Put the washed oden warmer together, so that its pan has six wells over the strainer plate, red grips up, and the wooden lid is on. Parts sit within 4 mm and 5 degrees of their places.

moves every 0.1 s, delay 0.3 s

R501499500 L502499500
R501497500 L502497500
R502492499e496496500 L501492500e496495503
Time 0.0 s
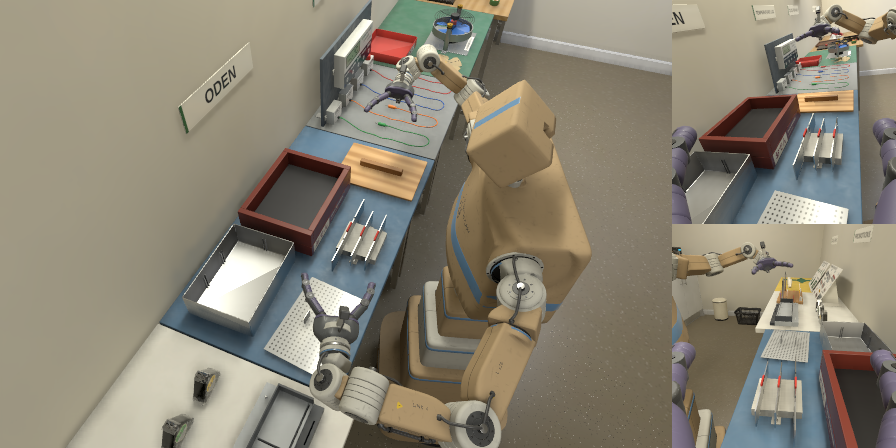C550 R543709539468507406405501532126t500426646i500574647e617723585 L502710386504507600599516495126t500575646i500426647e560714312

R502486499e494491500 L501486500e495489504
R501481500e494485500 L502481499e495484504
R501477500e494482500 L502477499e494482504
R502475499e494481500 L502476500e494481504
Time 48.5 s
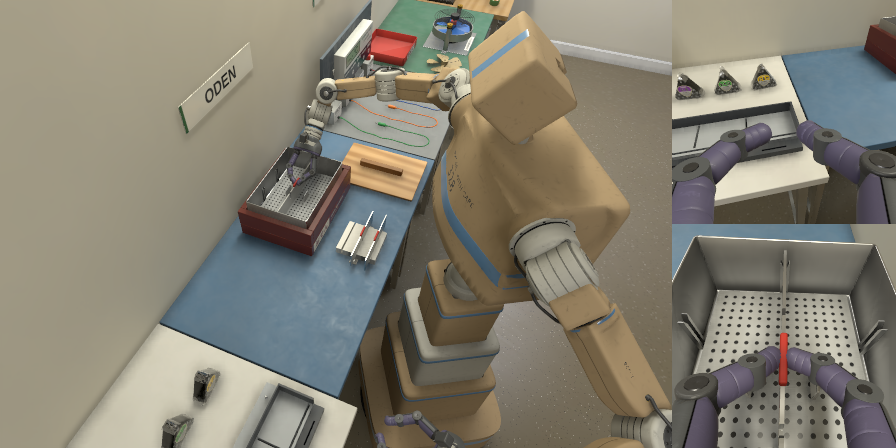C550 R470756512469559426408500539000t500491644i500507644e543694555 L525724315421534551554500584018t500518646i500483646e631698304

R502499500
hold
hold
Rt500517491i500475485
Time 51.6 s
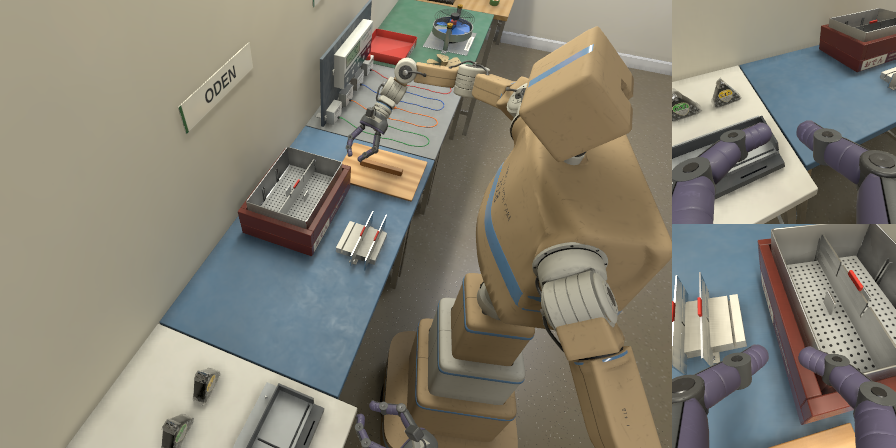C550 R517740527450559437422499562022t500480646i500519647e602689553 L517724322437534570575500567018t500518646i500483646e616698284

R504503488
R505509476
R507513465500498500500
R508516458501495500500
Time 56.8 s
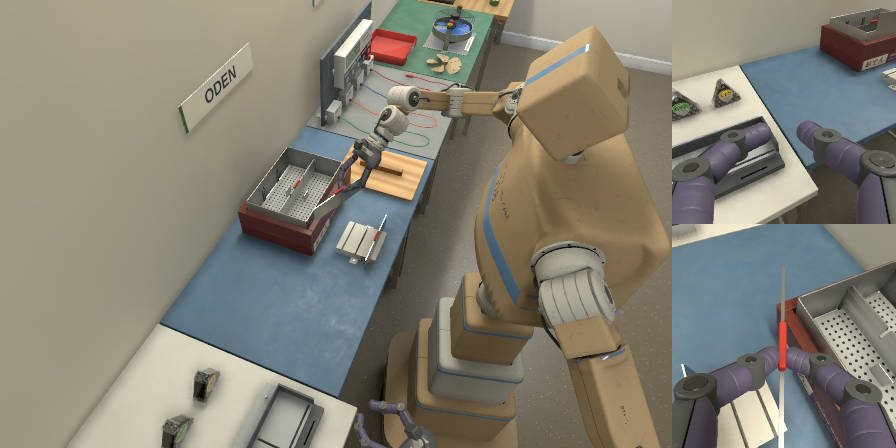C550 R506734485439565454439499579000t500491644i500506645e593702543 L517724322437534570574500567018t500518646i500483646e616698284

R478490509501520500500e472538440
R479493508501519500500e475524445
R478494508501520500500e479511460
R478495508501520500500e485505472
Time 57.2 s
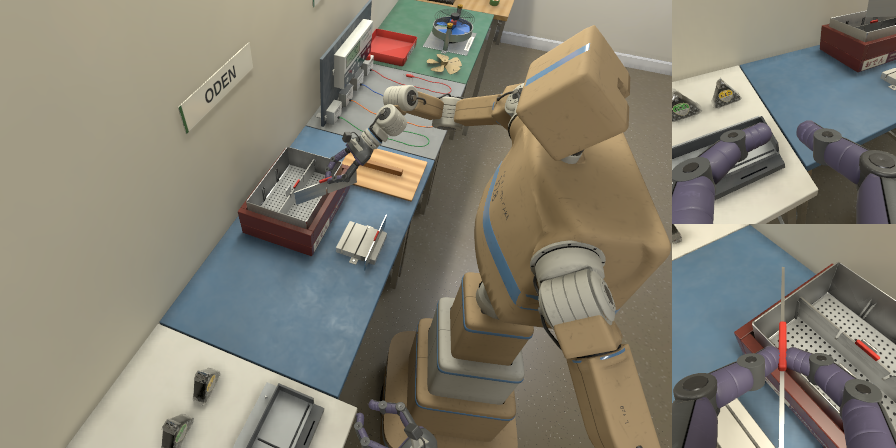C550 R496728489428564473464499593000t500491644i500506645e585709533 L517724322437534570574500567018t500518646i500483646e616698284

R477497509501520501500e491505477
R478499509501520500500e494502488
R478502508501520500500e494494502
R479505508501519501500e491486510
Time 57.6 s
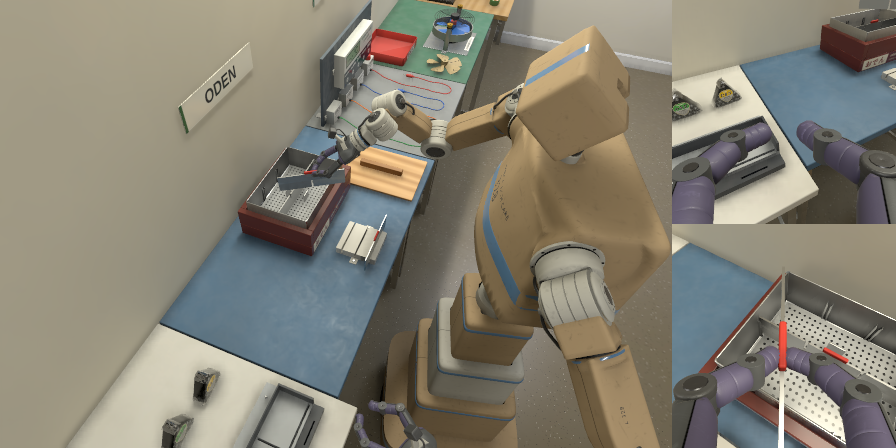C550 R484725494423564498496498600000t500491644i500506645e576716512 L517724322437534570574500567018t500518646i500483646e617698285

R481511509501519501500e487482511
R483516508501518501500e485481505
R488519507501513501500e490487501
R493519505500507501500e496495499
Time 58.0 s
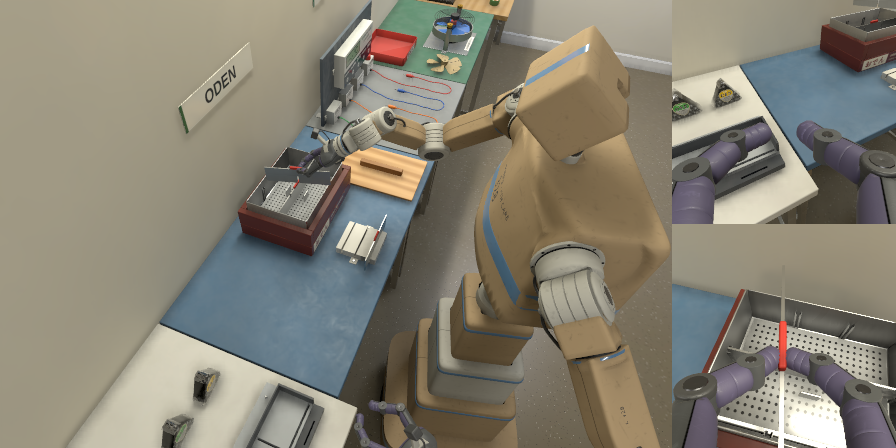C550 R475727497425564517521498598000t500491644i500506645e573713513 L517725322437534570574500567018t500518646i500483646e617698285

R498512503500503501500e499499499
hold
hold
hold
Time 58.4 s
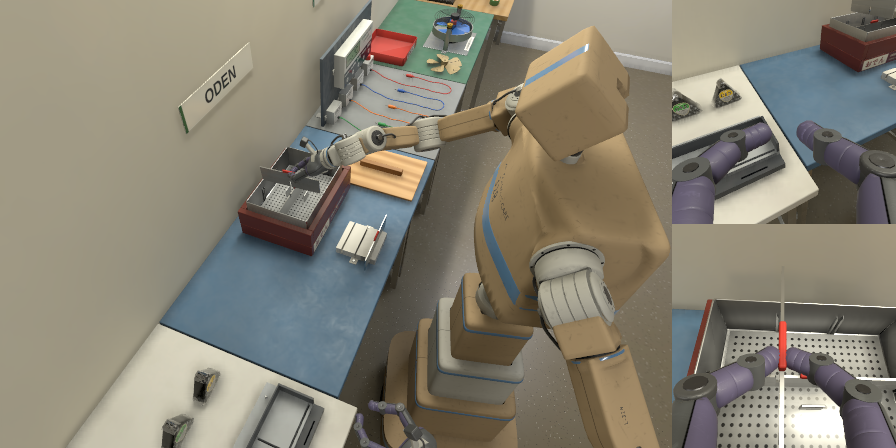C550 R469736500430564533541498591000t500491644i500506645e569708513 L517725322437534570574500567018t500518646i500483646e617698285

hold
R502500501499499502500
R502501501499498503500
R502502501499499502500
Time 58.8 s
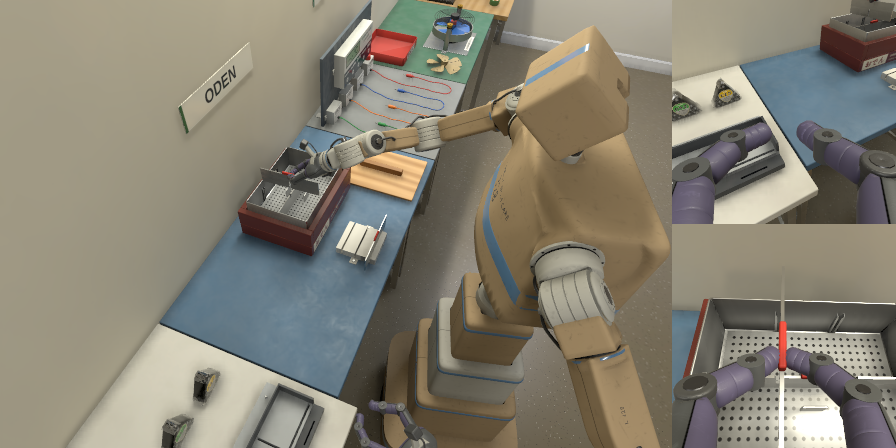C550 R469736500430563533541498591000t500491644i500506645e569708513 L517725322437534570574500567018t500518646i500483646e617698285

R502504501e502504498
R501505501e502504497
R501504501e501503497
R500502501500500501500e500501498
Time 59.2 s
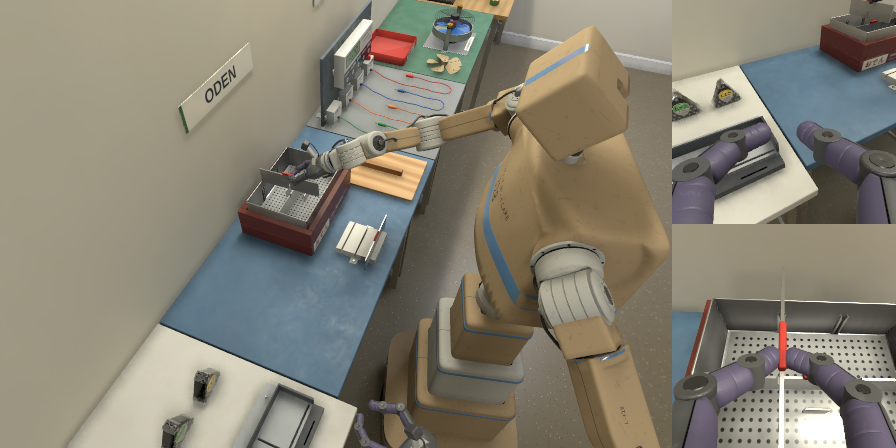C550 R469737500428562531539500592000t500491644i500506645e570709515 L517724322437534570574500567018t500518646i500483646e617698285

R500501501501500502500e500501499
R501502501501500503500
R503503500501500503500
R504503500501500503500
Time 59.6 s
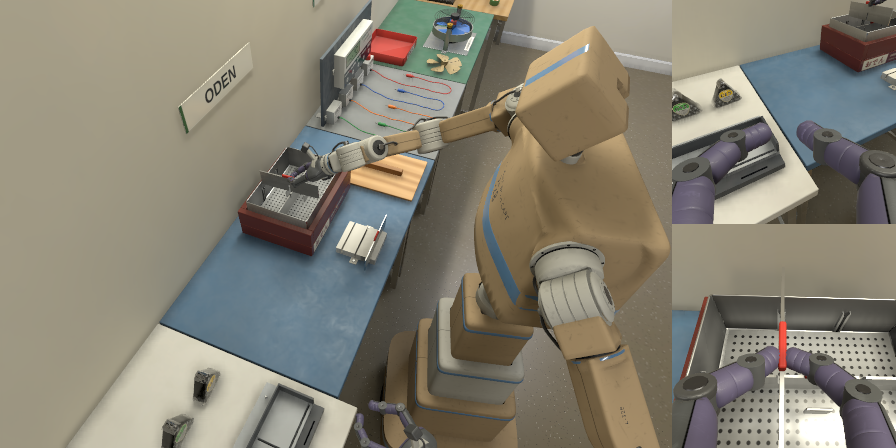C550 R468739500428561531540500592000t500491644i500506645e571710514 L517724322437534570574500567018t500518646i500483646e617698285

R503503501e503503499
R502504501
R502505500
R502505501
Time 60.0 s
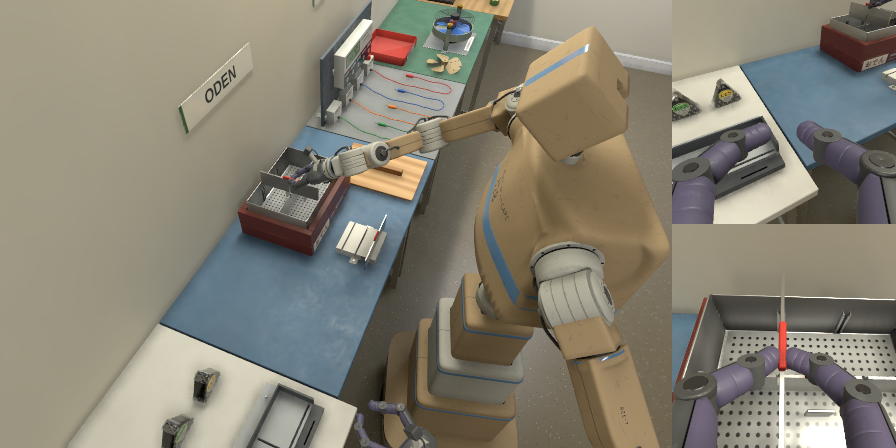C550 R469741500425558532540500592000t500491644i500506645e572711515 L517724322437534570574500567018t500518646i500483646e617698285

R501504501
R501504501
R501504501
R502504501
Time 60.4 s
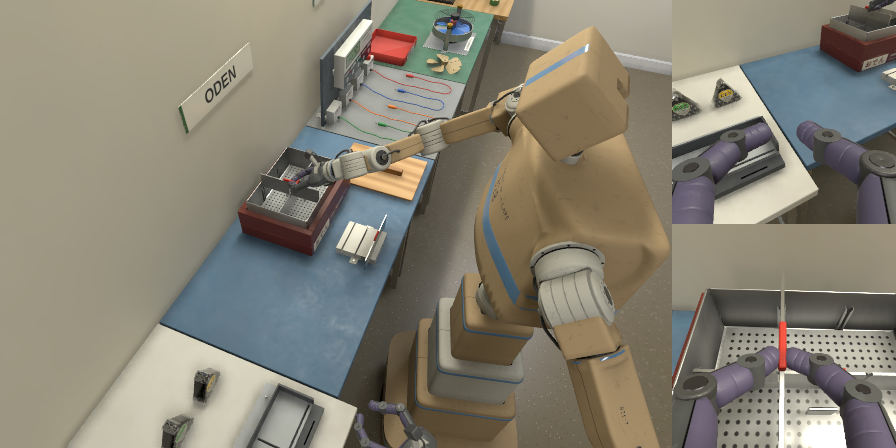C550 R469744500425558532540500592000t500491644i500506645e572712514 L517725322437534570574500567018t500518646i500483646e617698285

R502504501
R501504501
R501504501
R502504501
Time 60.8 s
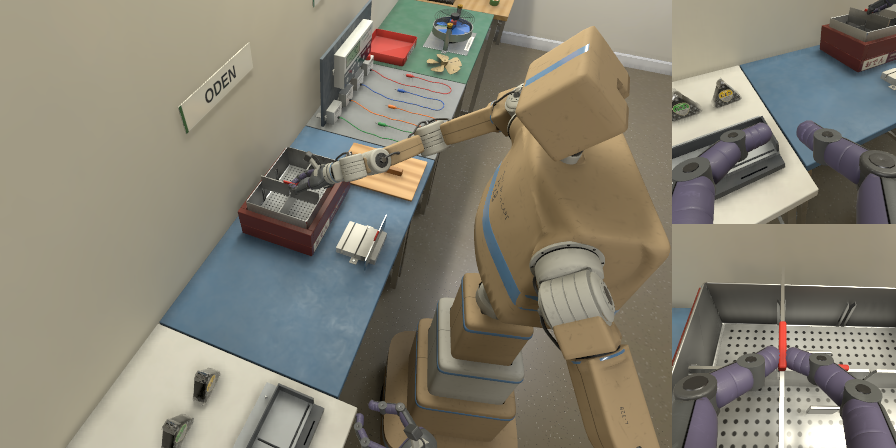C550 R469746500425558532540500592000t500491644i500506645e573712514 L517724322437534570574500567018t500518646i500483646e617698285

R502504501
R501504501
R501505500
R502505501e501504495
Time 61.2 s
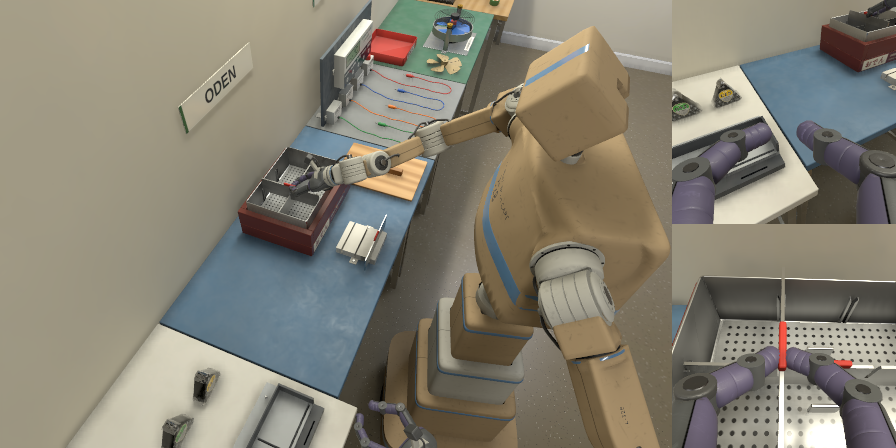C550 R469749500425558532540500592000t500491644i500506645e573713514 L517725322437534570574500567018t500518646i500483646e617698285

R502504501e502504495
R502504500e501503496
R501504501e500502496
R501505501e500502496
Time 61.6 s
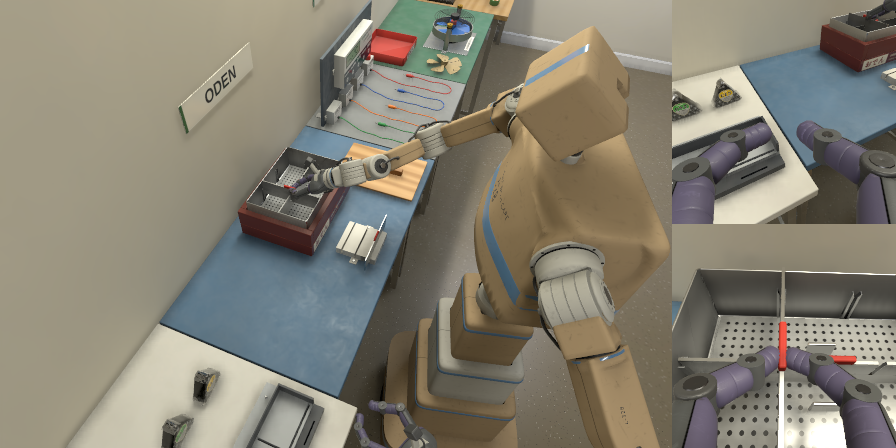C550 R469751500425558532540500592000t500491644i500506645e573714513 L517725322437534570574500567018t500518646i500483646e617698285

R501504501e500502496
R502504501e500501497
R502504501
R501504501
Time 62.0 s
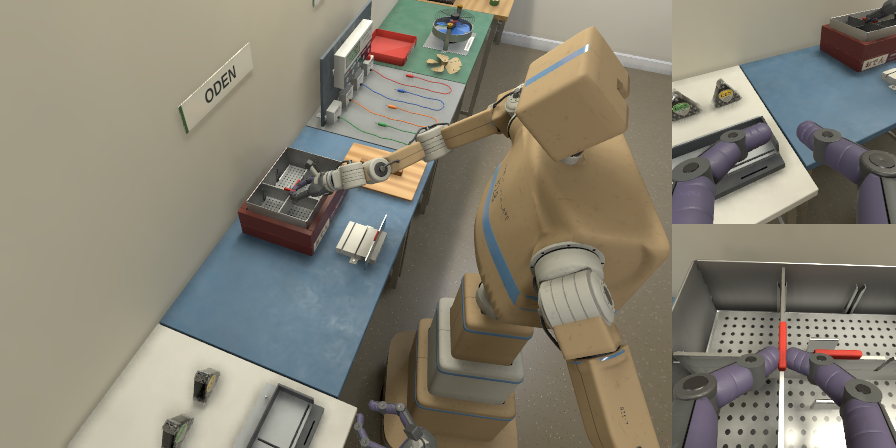C550 R469754500425558532540500592000t500491644i500506645e573715511 L517725322437534570574500567018t500518646i500483646e617698285

R501504501
R502503501
hold
hold
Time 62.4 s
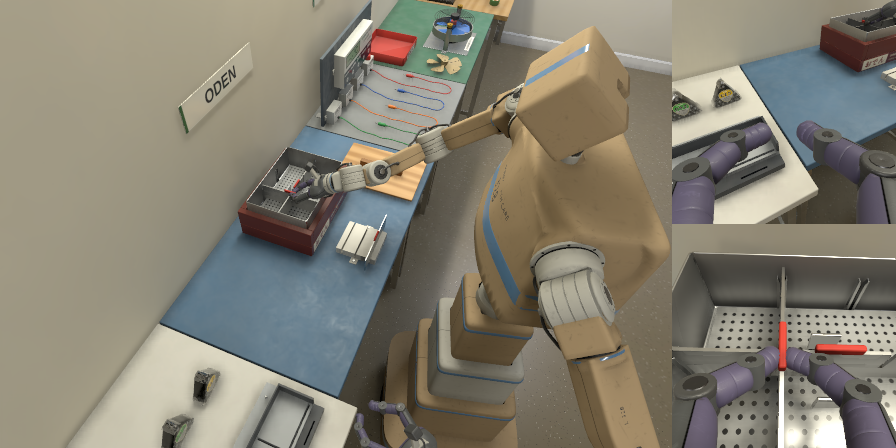C550 R469756500425558532540500592000t500491644i500506645e574715510 L517725322437534570574500567018t500518646i500483646e617698285

R501497501t500523487i500466477
Rt500511495i500483492
Rt500499500i500501500
R501496501t500497500i500502500
